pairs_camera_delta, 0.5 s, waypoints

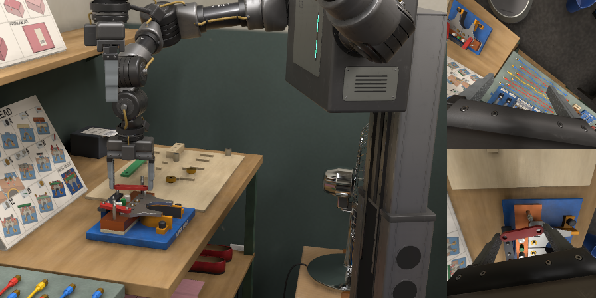R -233 89 1732, -3 96 28, 100 3 -3, 86. L -201 -109 1229, -3 96 28, 16 28 -95, 110. Base. Camera 665, 3 -96 -28

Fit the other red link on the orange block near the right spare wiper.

R: position x=-1 y=+11 z=+3 rotation rx=+0.0 ry=+0.0 rz=+0.1 grip=-10 | L: position x=+0 y=+0 z=+0 | base forward=+0 left=+0 turn_left=+0.0
